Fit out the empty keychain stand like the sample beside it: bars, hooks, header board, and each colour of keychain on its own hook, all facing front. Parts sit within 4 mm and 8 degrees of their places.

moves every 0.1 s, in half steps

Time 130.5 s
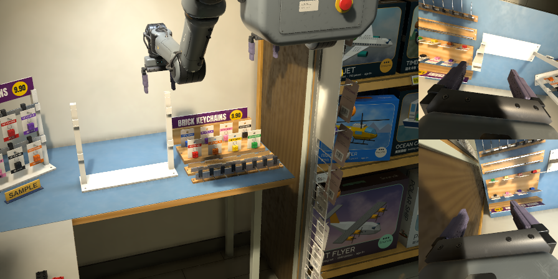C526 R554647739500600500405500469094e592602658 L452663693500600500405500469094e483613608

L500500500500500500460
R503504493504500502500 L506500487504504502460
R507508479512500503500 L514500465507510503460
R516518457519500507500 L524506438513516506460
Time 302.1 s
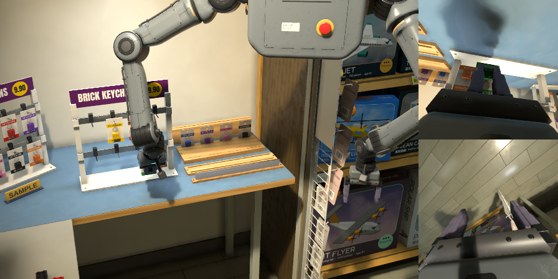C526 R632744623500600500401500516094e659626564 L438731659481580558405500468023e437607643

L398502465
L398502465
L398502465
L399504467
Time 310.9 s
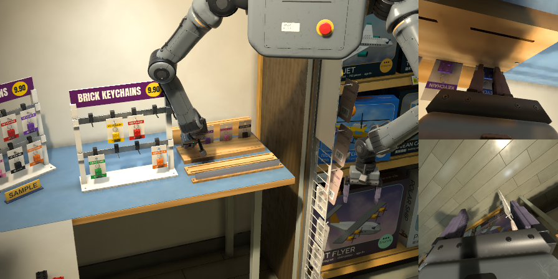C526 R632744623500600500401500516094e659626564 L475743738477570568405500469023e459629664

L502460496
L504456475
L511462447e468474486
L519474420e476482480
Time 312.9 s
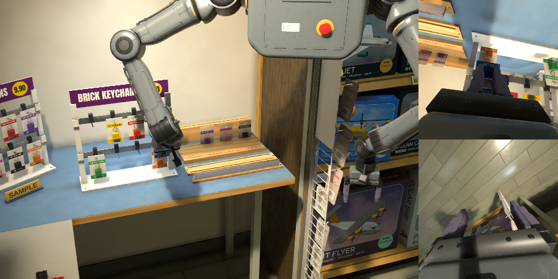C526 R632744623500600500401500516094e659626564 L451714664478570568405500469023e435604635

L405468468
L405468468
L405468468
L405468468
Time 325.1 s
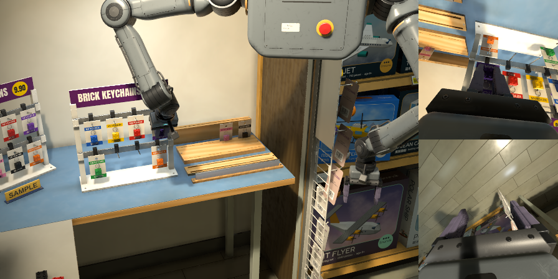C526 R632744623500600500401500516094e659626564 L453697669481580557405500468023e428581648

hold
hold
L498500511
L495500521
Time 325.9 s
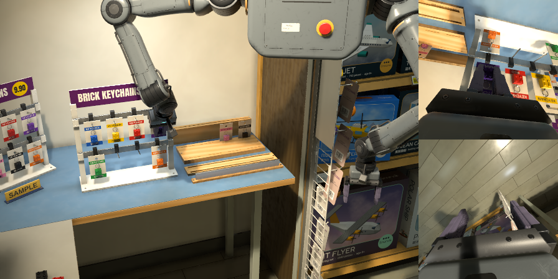C526 R632744623500600500401500516094e659626564 L451698675481580557405500468023e428578650

L494504522
L495504516
L497502507
L498502501
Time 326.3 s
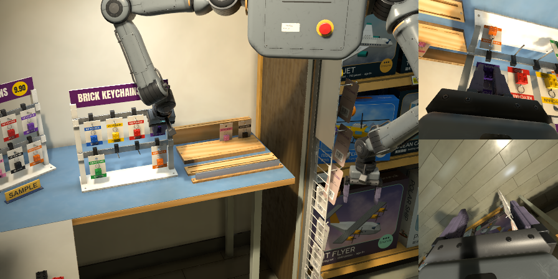C526 R632744623500600500401500516094e659626564 L450698678481580557405500468023e428577651

hold
hold
L500500500500502500518
hold
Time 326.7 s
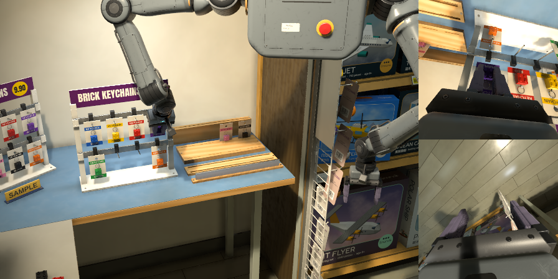C526 R632744623500600500401500516094e659626564 L449699678481580557405500469023e428577651

hold
hold
hold
hold
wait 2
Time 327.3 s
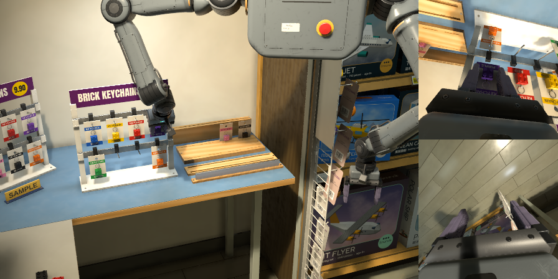C526 R632744623500600500401500516094e659626564 L449699678481580557405500469041e428577651

L509494479
L524490458
L552496453
L579502465
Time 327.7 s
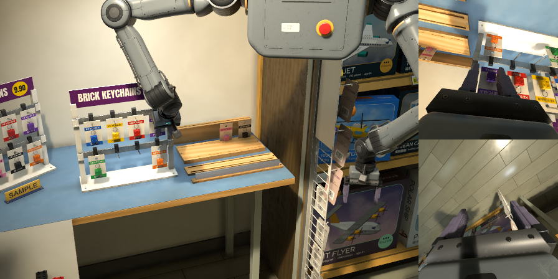C526 R632745623500600500401500516094e659626564 L458697670481580557405500469041e428581648

L595512491
L598524516
L595530532
L593532539e538588480
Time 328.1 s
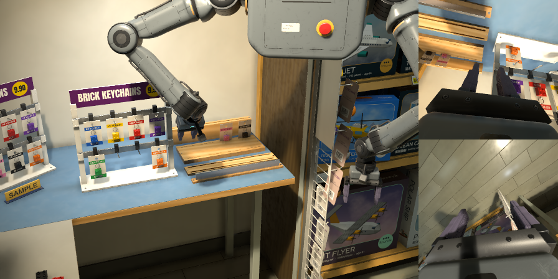C526 R632744623500600500401500516094e659626564 L479703674481580557405500469041e433599640

L585536552e543584491
L576538564e544576500
L563540573e541564512
L551542581500500500500
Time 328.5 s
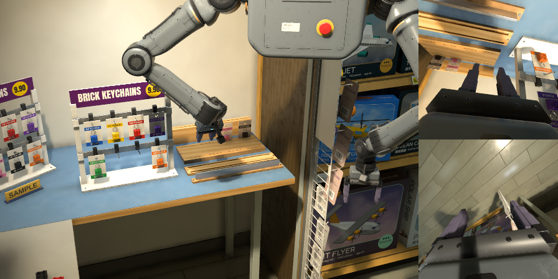C526 R632744623500600500401500516094e659626564 L495712689481580557405500469041e442616640

L543542587
L539542588
L539542588
L539542588
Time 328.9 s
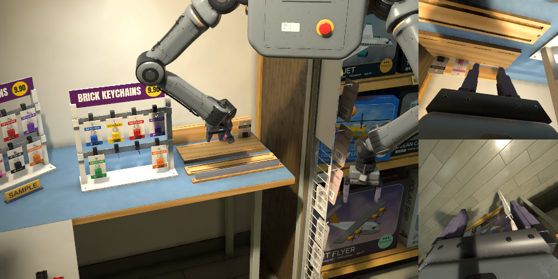C526 R632744623500600500401500516094e659626564 L503721709481579558405499469041e451626646

L539542588e543538533
L537540589499500498500e550538535
L538540591e556538533
L540542587e563538533
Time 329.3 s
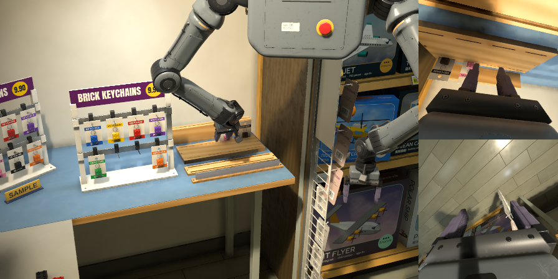C526 R632744623500600500401500516094e659626564 L512731729481580557405500469041e462635653

L538540583e566536536
L533536577e566530536
L526528560e554520530
L518520539e536512523
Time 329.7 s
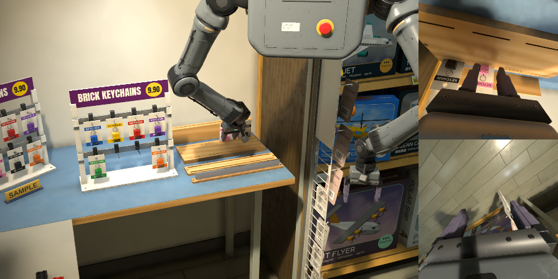C526 R632744623500600500401500516094e659626564 L519738744481580557405500469041e476641661

L508510519
hold
hold
hold
hold
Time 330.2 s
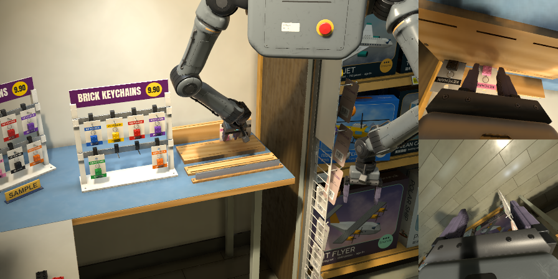C526 R632744623500600500401500516094e659626564 L519739745481580557405500469041e479642662

L495512516
L489522530
L491522531502498499500
L493516525
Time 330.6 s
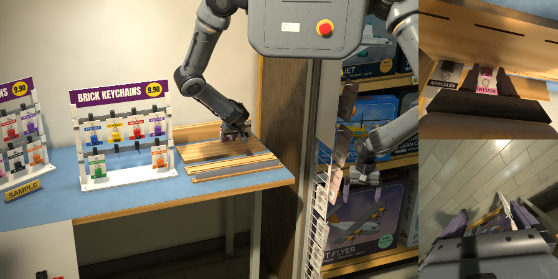C526 R632744623500600500401500516094e659626564 L518742750481580558405500468041e482643665

L497510512
hold
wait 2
L499500498500500500477
hold
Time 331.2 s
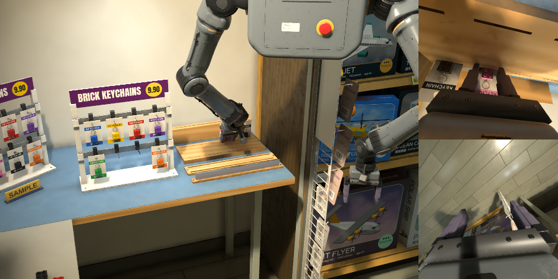C526 R632744623500600500401500516094e659626564 L517744752481580558405501468041e484643666

hold
hold
hold
hold
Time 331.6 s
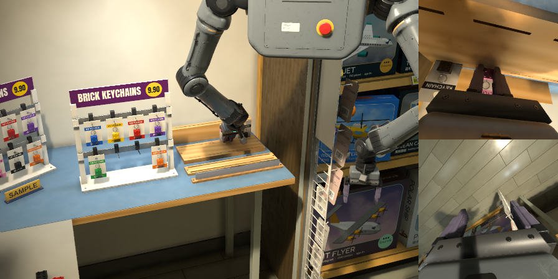C526 R632744623500600500401500516094e659626564 L517744752481580558405501468023e484643665

hold
L500500500500500500494
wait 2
L500478500
L498458497
L487458472
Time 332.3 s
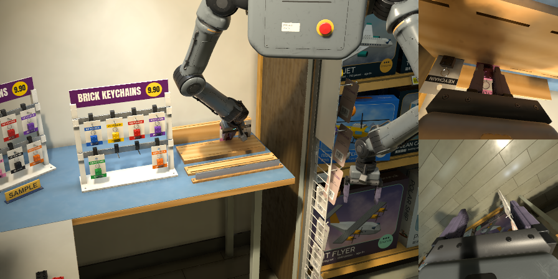C526 R632744623500600500401500516094e659626564 L517739751481580557405501468023e480642664

L479468444
L470480418e437478461
L465490404e439474460
L461494398e444472457
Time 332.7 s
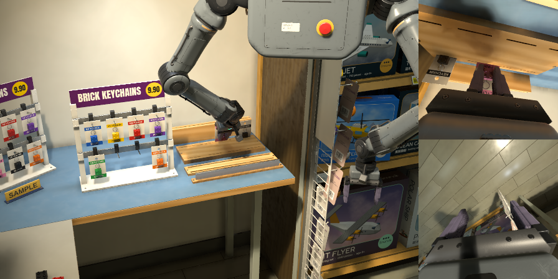C526 R632744623500600500401500516094e659626564 L512734738481580557405501468023e467638656

L461496395e450472458
L462494397
L465494400
L463494398
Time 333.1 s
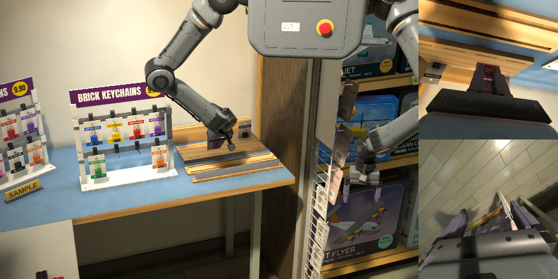C526 R632744623500600500401500516094e659626564 L503732712481580557405501468023e457631646

L463494398e468474466
L462494399500502503500e473476470
L460496400e475476466
L452496404500500500500e475472466
